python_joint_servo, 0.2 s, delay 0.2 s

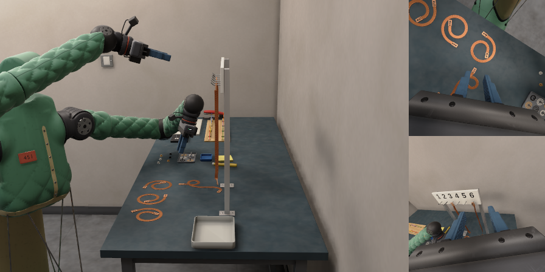R joints 115 24 -72 106 -105 50 46, 675 204 612, 54 78 -31, 82 -57 0, 50. L joints -3 73 25 127 -71 116 -85, 462 503 164, -17 -26 -95, -80 60 -2, 30. Torso joints 531. Camera 1743 -918 790, -60 75 -28, 78 62 -2
right.servo_j([2.007, 0.422, -1.264, 1.852, -1.836, 0.876, 0.805])
right.gripper.move(0.050)
left.servo_j([-0.045, 1.283, 0.429, 2.222, -1.233, 2.017, -1.482])
left.gripper.move(0.030)
torso.move(0.531)

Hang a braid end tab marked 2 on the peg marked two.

left.servo_j([-0.208, 1.307, 0.377, 2.264, -1.422, 1.905, -1.734])
left.gripper.move(0.027)
